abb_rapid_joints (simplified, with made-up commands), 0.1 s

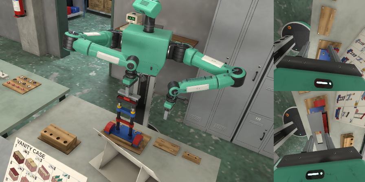R joints 103 19 -99 115 -80 81 17, 444 3 377, 0 0 -100, 98 -22 0, 36. L joints 92 63 -113 135 75 -74 -28, 387 259 241, 0 -1 -100, 98 -21 0, 60. Torso joints 715. Base. Camera 1537 269 1141, -82 -16 -55, -26 96 10
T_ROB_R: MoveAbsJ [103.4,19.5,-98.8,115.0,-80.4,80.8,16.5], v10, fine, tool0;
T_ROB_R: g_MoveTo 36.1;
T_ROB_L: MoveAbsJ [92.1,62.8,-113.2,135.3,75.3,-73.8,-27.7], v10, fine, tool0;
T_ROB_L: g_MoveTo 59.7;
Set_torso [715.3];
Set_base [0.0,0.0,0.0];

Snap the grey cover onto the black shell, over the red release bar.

T_ROB_R: MoveAbsJ [103.4,20.2,-99.9,112.9,-80.4,80.4,13.5], v150, fine, tool0;
T_ROB_R: g_MoveTo 26.1;
T_ROB_L: MoveAbsJ [92.2,62.8,-113.1,135.3,75.5,-73.8,-27.7], v10, fine, tool0;
Set_torso [714.3];
